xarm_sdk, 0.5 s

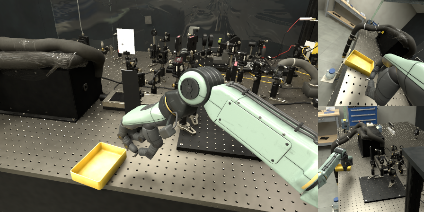R 368 511 48, 4 10 -99, 35 93 10, 0, tips 23 44 128, 25 66 130, 8 53 78, -13 50 69. Camera -72 367 438, 86 17 -48, 20 -98 0
arm.set_servo_cartesian([368.1, 510.9, 47.8, 174.1, 0.0, 159.4])
arm.set_gripper_position(0)
arm.move_thumb(22.5, 44.1, 127.9)
arm.move_index(25.2, 66.5, 130.3)
arm.move_middle(8.4, 53.1, 78.3)
arm.move_ring(-13.5, 50.2, 69.5)

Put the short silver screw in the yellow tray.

arm.set_servo_cartesian([362.1, 541.8, 56.4, 170.1, -2.1, 139.1])
arm.set_gripper_position(2)
arm.move_thumb(23.0, 46.6, 126.6)
arm.move_index(25.6, 64.2, 129.1)
arm.move_middle(8.4, 53.1, 78.2)
arm.move_ring(-13.5, 50.2, 69.4)
